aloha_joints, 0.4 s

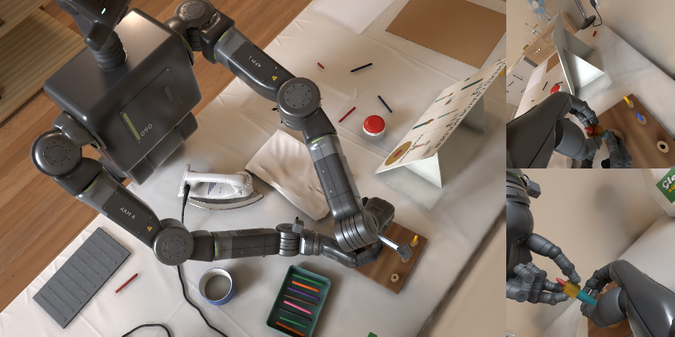R joints 46 -3 -80 45 96 33 47, 604 156 80, 41 91 0, 91 -41 0, 11, tips 15 33 124, 24 59 125, 6 59 125, -10 43 56, -22 42 51. L joints 84 0 -99 34 66 -103 131, 604 160 127, 0 0 -100, 13 -99 0, 17, tips 16 -29 125, 24 -61 125, 7 -61 126, -10 -40 60, -21 -40 54. Torso joints 302. Base. Camera 794 -282 1270, -41 29 -86, 75 65 -14
[1.468, 0.000, -1.733, 0.592, 1.144, -1.801, 2.290, 0.17, 0.016, -0.029, 0.125, 0.024, -0.061, 0.125, 0.007, -0.061, 0.126, -0.010, -0.040, 0.060, -0.021, -0.040, 0.054, 0.807, -0.051, -1.402, 0.778, 1.672, 0.574, 0.826, 0.11, 0.015, 0.033, 0.124, 0.024, 0.059, 0.125, 0.006, 0.059, 0.125, -0.010, 0.043, 0.056, -0.022, 0.042, 0.051, 0.302, 0.000, 0.000, 0.000]

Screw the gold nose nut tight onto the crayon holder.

[1.481, 0.082, -1.747, 0.776, 1.110, -1.762, 2.241, 0.02, 0.016, -0.042, 0.121, 0.023, -0.055, 0.123, 0.006, -0.054, 0.124, -0.010, -0.041, 0.057, -0.021, -0.041, 0.052, 0.808, -0.051, -1.402, 0.779, 1.672, 0.574, 0.825, 0.00, 0.017, 0.052, 0.117, 0.022, 0.050, 0.122, 0.006, 0.050, 0.122, -0.011, 0.043, 0.056, -0.021, 0.042, 0.051, 0.302, 0.000, 0.000, 0.000]
